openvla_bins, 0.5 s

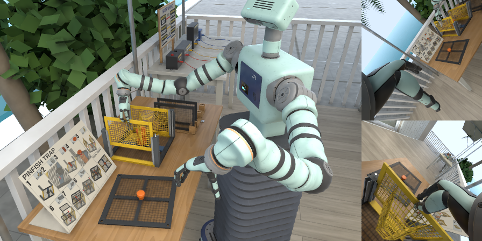R -259 -3 1413, 8 87 48, -12 49 -86, 0, tips 14 33 104, 20 47 107, 1 44 104. L 43 163 706, 2 86 52, 85 26 -45, 81, tips 13 10 103, 18 -89 104, 3 -90 105. Base. Camera 972, -2 -86 -52

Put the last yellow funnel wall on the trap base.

130 176 158 128 128 128 0 128 128 128 128 128 128 128 128 128 128 128 128 128 128 128 255 128 128 128 128 128 128 128 128 128 128 128 128
